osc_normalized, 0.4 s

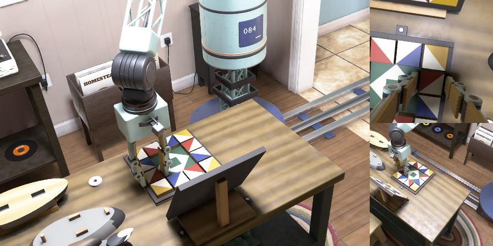R 653 -724 42, -1 0 -100, -1 -100 0, 60. Camera 1565 -1041 944, -71 34 -61, 49 87 -9

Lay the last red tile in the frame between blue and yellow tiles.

[-0.018, 0.021, 0.263, 0.000, 0.000, 0.000, -0.02]
